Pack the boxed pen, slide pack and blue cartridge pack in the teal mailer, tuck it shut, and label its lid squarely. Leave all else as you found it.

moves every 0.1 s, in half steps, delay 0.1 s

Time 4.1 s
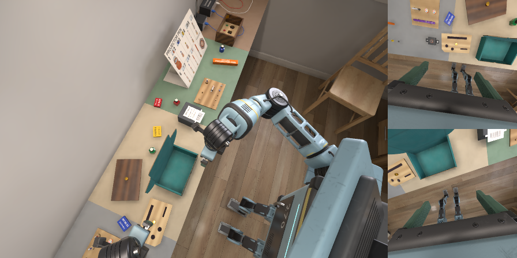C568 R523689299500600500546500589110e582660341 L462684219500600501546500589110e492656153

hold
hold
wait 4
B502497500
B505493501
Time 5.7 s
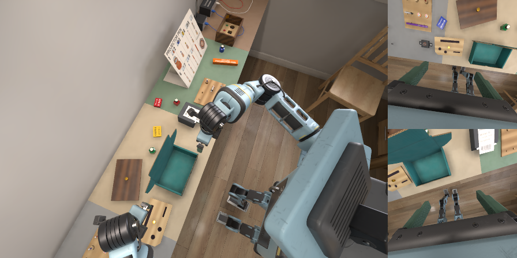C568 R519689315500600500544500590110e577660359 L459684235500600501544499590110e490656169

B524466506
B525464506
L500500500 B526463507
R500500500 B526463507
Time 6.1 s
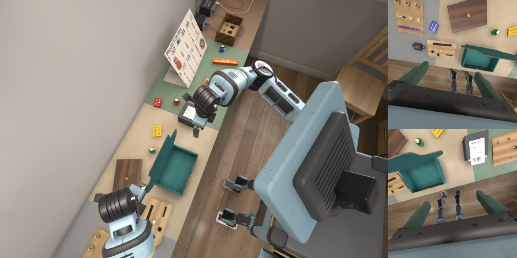C568 R514689332500600500542500591110e572660376 L456684250500600501542499591110e489656185

B526463507
B526463506
B525463506
B524465506
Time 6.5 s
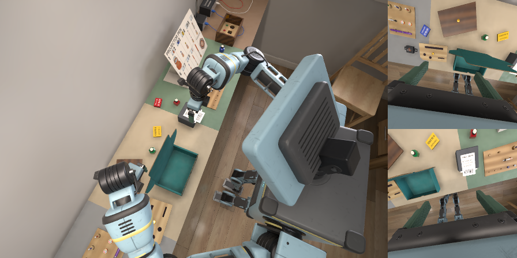C568 R509689350500600500541500591110e565660395 L453684267500600501541500591110e487656203

B523467506
B521469506
B519472506
B517475505
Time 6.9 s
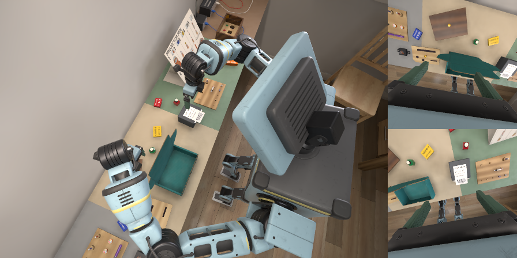C568 R504689366500600500539500592110e560660412 L449684282500600501539500592110e485656219

B516478504
B513481503
B510485502
B508489502
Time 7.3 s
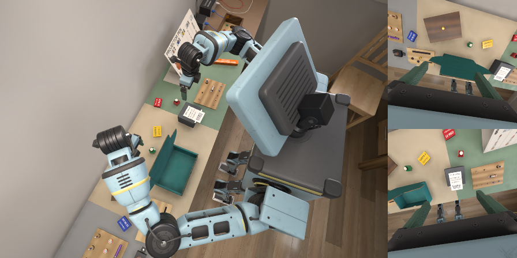C568 R501689377500600500538500593110e556660424 L447684292500600500538500593110e483656229

B505493501
hold
hold
hold
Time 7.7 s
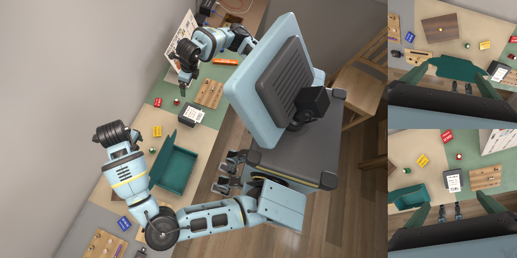C568 R500689380500600500537500593110e554660428 L446684296500600500537500593110e482656233

hold
L500502503502498499500
L502502506503496498500
L505502506508494497500
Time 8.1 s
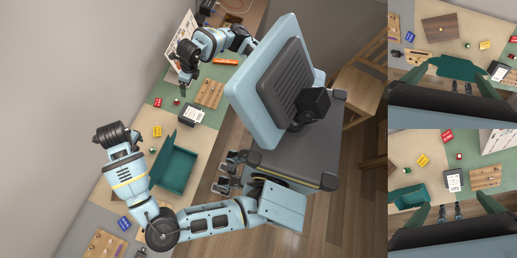C568 R500689380500600500537500593110e554660428 L446684296500600501537499593110e482656232

L507504507511490495500e502500489
L510506510513486493500e504500485
L512504513516484491500e503504483
L514504517518480487500e504506482
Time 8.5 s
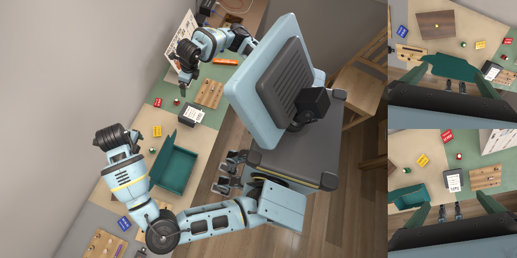C568 R500689380500600500537500593110e554660428 L448685297503600508530491595110e483656230

L517504517521476485500e505506479
L520498520524472483500e507506475
L521498522525470477500e507508475
L522494524527466473500e507508473
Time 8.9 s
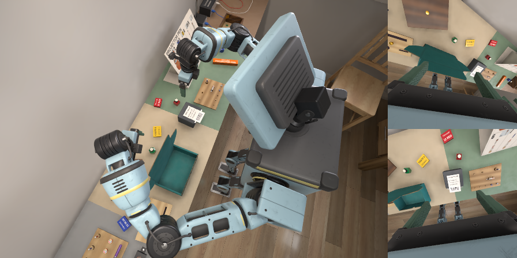C568 R500689380500600500537500593110e554660428 L451685301512596525511474596110e484658226

L523488525528462467500e509510469
L523482525529458462500e511510467
L522474524530456459500e513510463
L519464523531452453500e515510462
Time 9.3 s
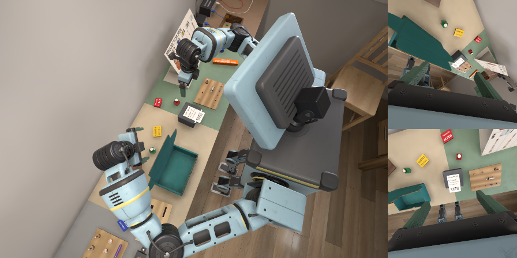C568 R500689380500600500537500593110e554660428 L456683306522586546481458589110e486660219

L515458521530450446500e516512461
L507450517530450439500e519510462
L500446510530450432500e521510460
L492440503529448427500e522510459
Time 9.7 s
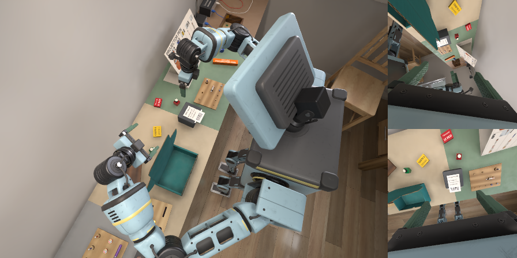C568 R500689380500600500537500593110e554660428 L460674311529559575429460559110e489662211

L483438497529448420500e526512457
L472434488531450413500e527510456
L461436476533452409500e530510456
L450440465533452405500e533510457
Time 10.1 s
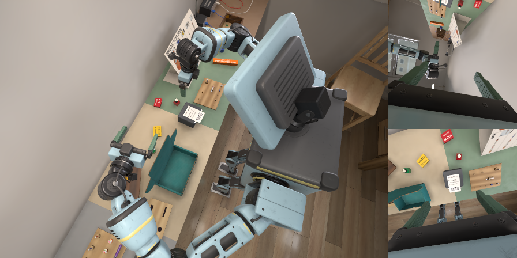C568 R500689380500600500537500593110e554660428 L456660311521524595402505520110e494663202

L442444453535454401500e536506457
L432460443537458397500e534508461
L425472433540460395500e537506459
L422486423543460392500
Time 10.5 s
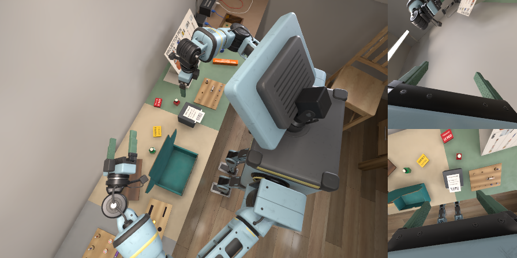C568 R500689380500600500537500593110e555660428 L443648301492493599430571500110e502665193

L425502413546462393500
L430514405550462395500
L434536397553462395500
L441554394556462396500
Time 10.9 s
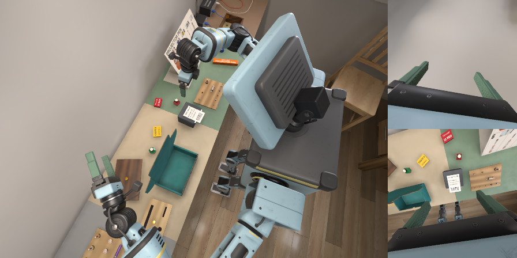C568 R500689380500600500537500593110e554660428 L429647285458482589492598516110e510666184

L454568395557462398500
L470578396558460402500
L485586397558458406500
L502600400555456409500
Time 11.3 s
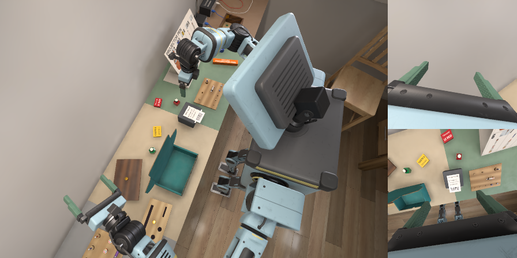C568 R500689380500600500537500593110e554660428 L417660262425497566550562560110e520666178

L510614404544454414500
L513628415519458427500
L509636427486472443500
L507630438465490454500
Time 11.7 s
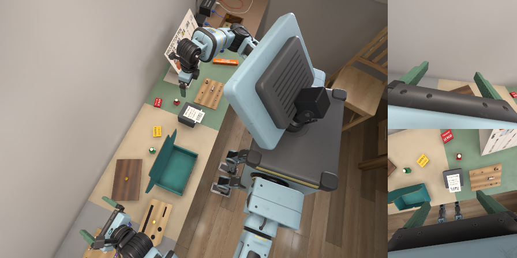C568 R500689380500600500537500593110e554660428 L417683240416532543546499589110e528665174

L514618451458502462500
L522606459460508462500
L530596463466512463500
L535588467470516465500
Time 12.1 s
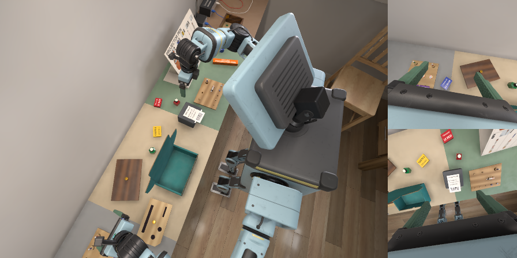C568 R500689380500600500537500593110e554660428 L420714227433570524541509591110e524667175

L539582472474518464500
L542570477478518466500
L543562481482518468500
L542554482486516471500
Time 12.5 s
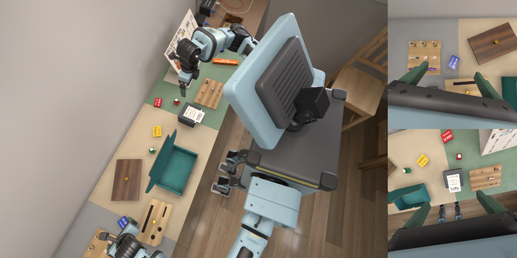C568 R500689380500600500537500593110e554660428 L428730221453587516554514583110e520669178

L539546486490516473500
L537538490492516476500e490514507
L533530491495514479500e496518505
L530526493494512482500e498514504
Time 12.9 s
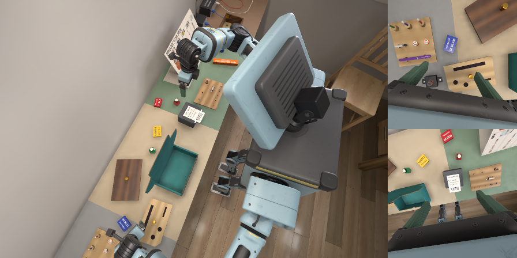C568 R500689380500600500537500593110e554660428 L437741218475596512567508574110e518671179

L524520495497510485500e494506505
L519516496499506488500
L510506497500504493500
L508504497
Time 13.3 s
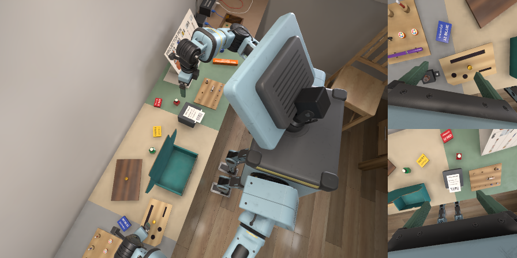C568 R500689380500600500537500593110e554660428 L443747217489599511574501567110e517673180

hold
hold
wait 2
R500500497497502500500
R500502490494502499500
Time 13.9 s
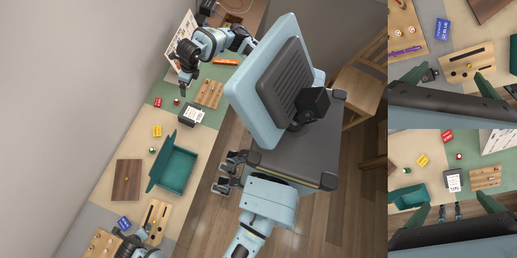C568 R500689380500600500537500593110e554660428 L444747216491599511575500566110e517674180

R501502484490504500500e504500502
R502502479487506499500e506498505
R505500472483508500500e506498505
R505502467480510500500e507502507
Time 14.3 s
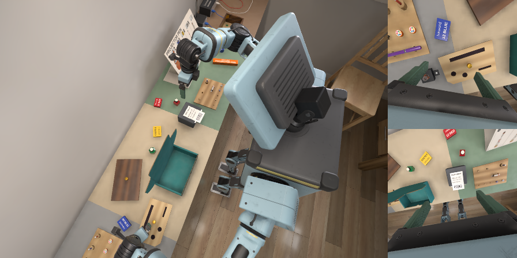C568 R500689377500600493540506591110e555660428 L444747216491599511575500566110e517673180

R506498461476514498500e507500507
R507496455472516495500e509502509
R508492450468518493500e509502509
R509486444464520491500e511502509
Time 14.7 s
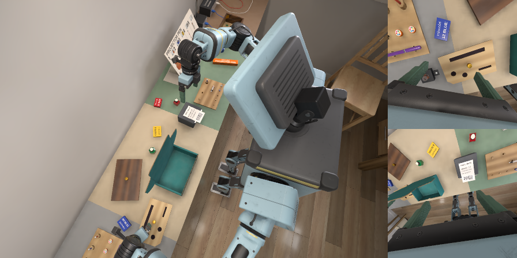C568 R501689368500597475549521584110e556660429 L444748216491599511575500566110e517674180

R512480442460524489500e513504511
R513474439458526486500e514504512
R510466439454530481500e514504512
R508456440452532478500e515502511
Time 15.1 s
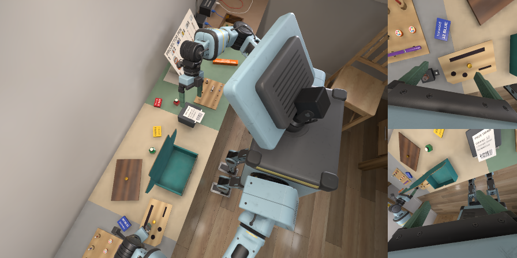C568 R503686357501588452563537568110e559660432 L444747216491599511575500566110e517674180

R508448443450534472500e517502513
R504442448448536466500e517504513
R497434455446538462500e518506512
R492424461444540456500e519504513
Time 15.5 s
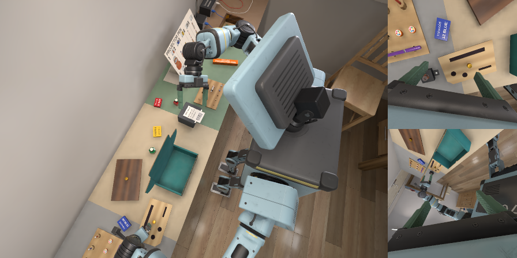C568 R505676344499565424584541535110e562661434 L444747216491599511575500566110e517674180

R485422472442540450500e519504513
R477424485442540446500e519508513
R467422499441540442500e522504514
R458428513440540437500e522506514
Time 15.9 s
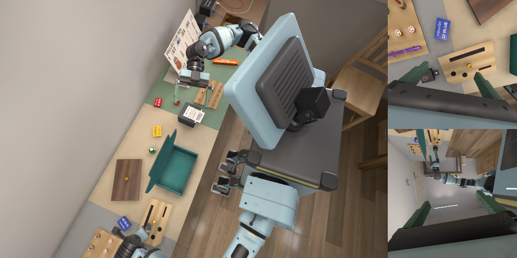C568 R502659337489530405599515493110e566661437 L444748216491599511575500566110e517674180

R451436525439542436500e522506514
R446444538437540432500e525504514
R442456554437540429500
R439468566437540429500
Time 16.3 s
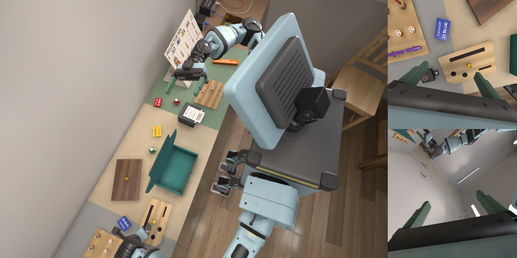C568 R491643342461493408582451469110e571662440 L444747216491599511575500566110e517674180

R440488575436540428500
R445510581436538428500
R452526584437540429500
R459546586439540428500
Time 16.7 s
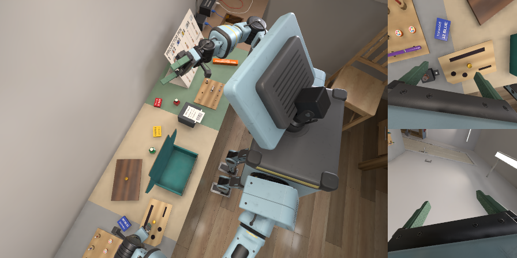C568 R478640358429484432533406488110e577662442 L444747216491599511575500566110e517674180

R471562587441540429500
R485576585443542430500e527502510
R500586579445544431500
R514594571449542433500
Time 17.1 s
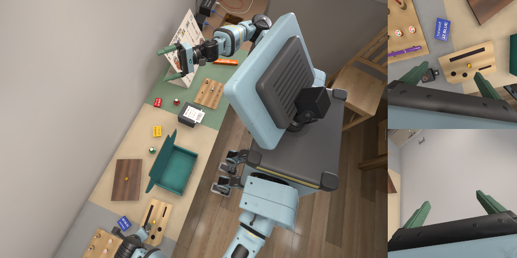C568 R472653377408504461483406531110e583661445 L444747216491599511575500566110e517673180

R529594565455542437500
R544594557458542439500
R556592551462542441500
R568588543466542443500e523492505
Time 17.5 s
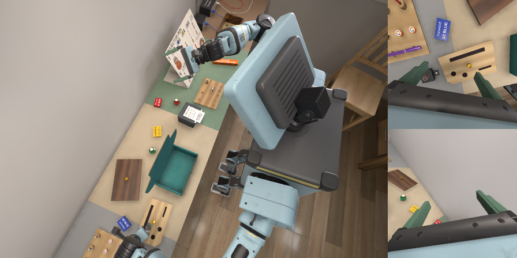C568 R479673391409539484462440570110e589662447 L444747216491599511575500566110e517673180

R574580535470540445500
R581570528474536447500
R582564522478534449500
R584554518483532453500
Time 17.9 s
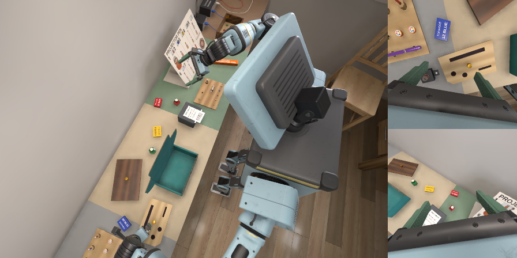C568 R495691399430571495469475592110e595661448 L444747216491599511575500566110e517674180

R582546515488530457500
R579538510491526460500
R573530506492522464500
R568522505494520467500
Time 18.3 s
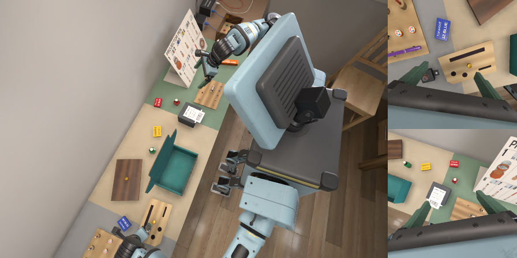C568 R514702402456590500486493599110e599661448 L444747216491599511575500566110e517673180

R561518506496518471500
R552514504497514475500
R544510503498512480500
R534506503498508484500
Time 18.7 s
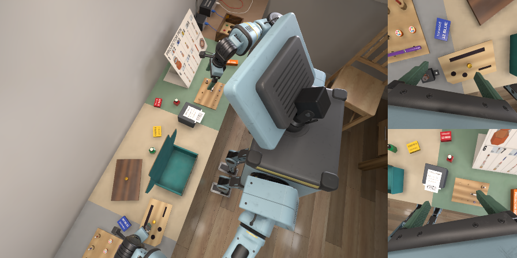C568 R527706403477597501499499600110e601661449 L444747216491599511575500566110e517673180

R524504502499506488500
R514502499500504493500
R507500500
hold
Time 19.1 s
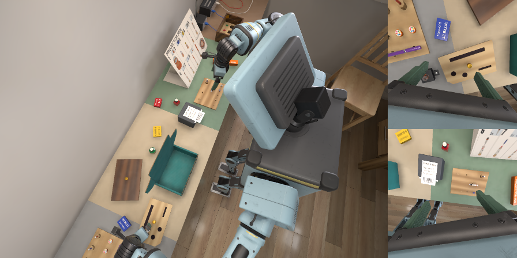C568 R533707403486599501504500600110e602661449 L444747216491599511575500566110e517673180

hold
R502504506500500500462 L495500504500500500470
R516516536 L464500516
R533530567500502497500 L431500527
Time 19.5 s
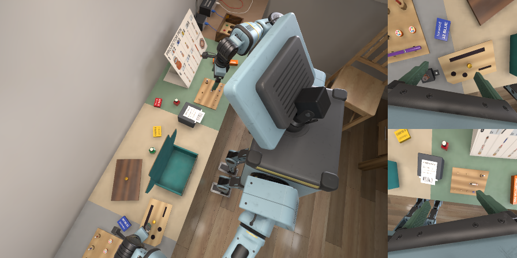C568 R534707404486599501504500600108e603661449 L444747216491599511575500567103e517674180

R541538584499502496500 L417500535499502498500
R541538588499500496500 L423500533
R542536586499500496500 L454500521498500501500
R542536583500502497500 L485500506
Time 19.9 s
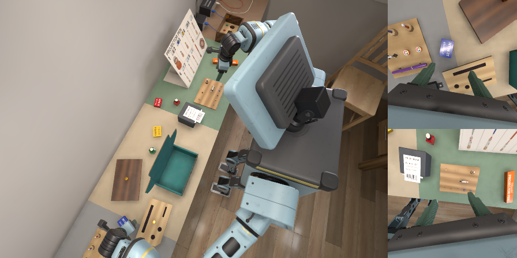C568 R542715421489599500505500600072e619665449 L428747223492599511575499566080e504680192

R542536583500502497500
R543536585
R541538584500502497500
R541538584501502494500
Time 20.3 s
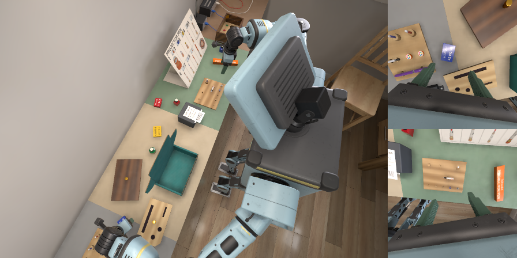C568 R551723439491600500506501600072e633666446 L426747224491599510575500566080e503681194

R541536584
R541536584500502497500
R541536584500502497500
R541536584500500497500
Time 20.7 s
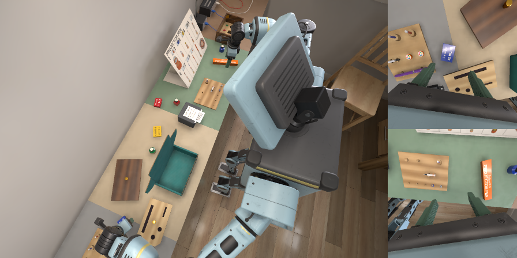C568 R561731457494600500507501600072e639665444 L426747224491599510575500566080e503681194

R541536584502500496500
R542536586501502494500
R541536584
R541538584500502497500
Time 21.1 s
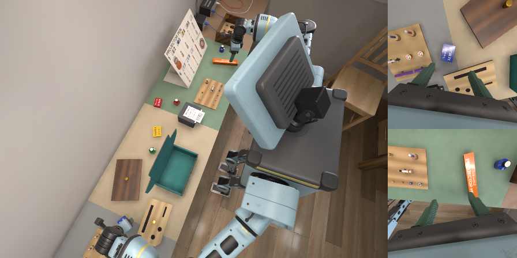C568 R569738474497600500507500600072e639666444 L426747224491599510575500566080e503681194

R541538584502502496500
R539534578
R524520547
R507506517502500499500
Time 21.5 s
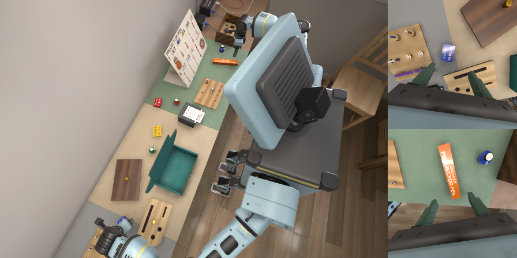C568 R578746492499600500509500600072e634668446 L426747224491599510575500566080e503681194

hold
R499498498 L499500498
R496504498 L497504500
R474528499 L488530501
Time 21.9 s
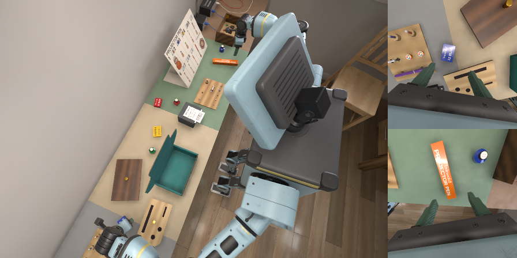C568 R580748496500600500509500600072e634668446 L426747224491599510575500566080e503681194

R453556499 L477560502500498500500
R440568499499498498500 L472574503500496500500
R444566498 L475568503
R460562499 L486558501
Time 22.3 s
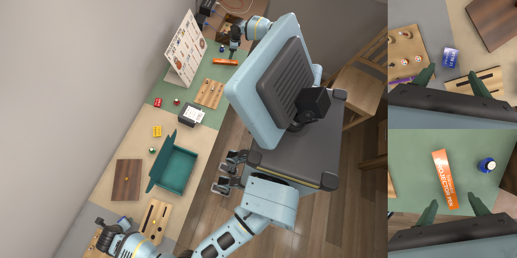C568 R574756496500600500509500600072e624673448 L422756224491599510574500567080e499686200

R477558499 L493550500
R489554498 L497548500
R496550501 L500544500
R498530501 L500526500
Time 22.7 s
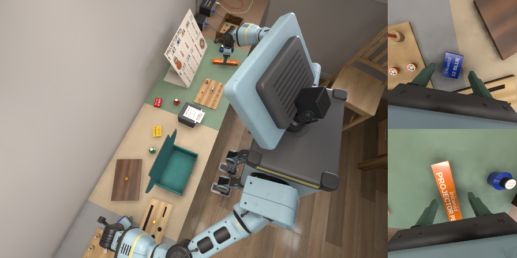C568 R566771496501600500508500600072e614680448 L419770224491599510574500567080e497692207

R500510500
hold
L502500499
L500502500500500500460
